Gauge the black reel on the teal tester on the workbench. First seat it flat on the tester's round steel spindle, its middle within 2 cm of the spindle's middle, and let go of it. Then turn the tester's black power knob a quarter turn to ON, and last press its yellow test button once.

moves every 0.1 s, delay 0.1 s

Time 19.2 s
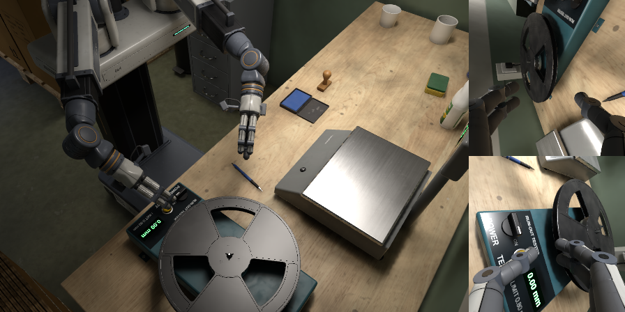C552 R454696370573565479540434437024t500479645i512519646m488520646e404651407 L505683398490550414505587550075t500547645i512455646m488455646e497648472

R498512499498500494500
R499512500
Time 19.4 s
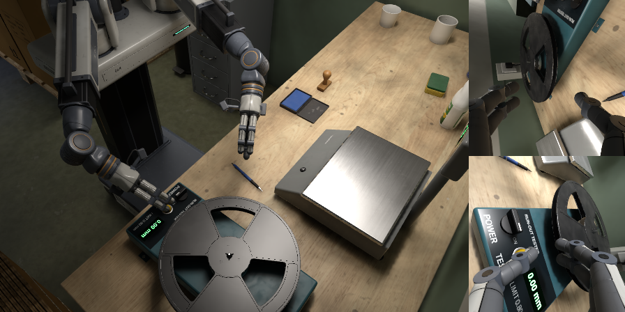C552 R454699370578559479536430438024t500479645i512519646m488520646e401656406 L505683398490550414505587550075t500547645i512455646m488455646e497648472

R500510501
R500509501
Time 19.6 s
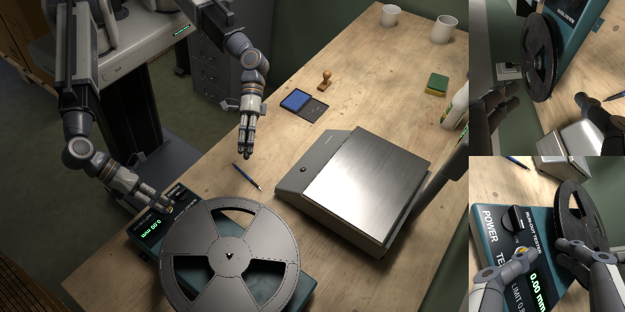C552 R453701369579557478534429439024t500479645i512519646m488520646e400659406 L505683398490550414505587550075t500547645i512455646m488455646e497648472

R500506501
Rt500498501
